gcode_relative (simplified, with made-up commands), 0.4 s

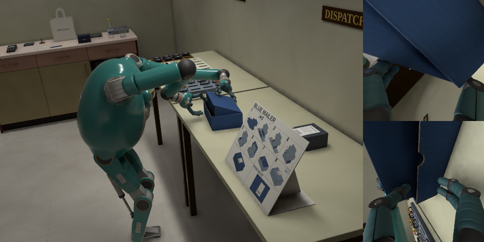R 449 50 76, 80 30 -51, -48 -19 -86, 56, tips 0 -36 146, 12 37 146, -12 37 146. L 591 89 98, -6 -96 -28, 75 14 -64, 106, tips 0 63 145, 12 -61 146, -12 -60 147. Base. Camera 364 -1896 879, -2 91 -41, 100 -2 -9

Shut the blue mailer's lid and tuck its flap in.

T1 G91 G1 X-30.7 Y-1.7 Z13.0 A-3.1 B8.4 C-4.2 S59.6
T1 M100 (thumb) 0.0 -1.9 0.3
T2 G91 G1 X-4.3 Y1.3 Z-6.8 A0.9 B-7.9 C-2.3 S85.8
T2 M100 (thumb) 0.0 -12.8 1.7
T2 M100 (index) 0.0 9.3 2.0
T2 M100 (middle) 0.0 8.9 0.9
